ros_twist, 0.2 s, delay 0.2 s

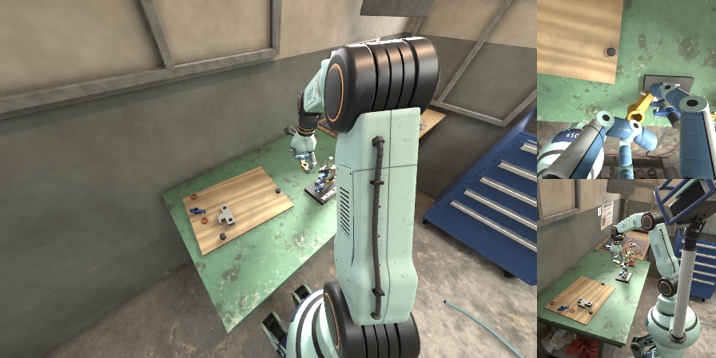R 399 -276 213, 0 1 -100, -45 -89 -1, 65, tips 0 28 102, 41 20 147, -42 21 147. Base. Head -37 47. Camera 38 161 709, 55 -42 -73, -61 -80 0

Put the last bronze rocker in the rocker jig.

twist: {linear: {x: -0.050, y: -0.242, z: 0.097}, angular: {x: -0.02, y: -0.02, z: -1.50}}
gripper: {position: 0.050}
thumb: {thumb_x: 0.000, thumb_y: 0.000, thumb_z: 0.000}
index: {index_x: 0.000, index_y: 0.000, index_z: 0.000}
middle: {middle_x: 0.000, middle_y: 0.000, middle_z: 0.000}
cmd_vel: {linear: {x: 0.000, y: 0.000}, angular: {z: 0.00}}
head: {pan: 0.00, tilt: 0.00}
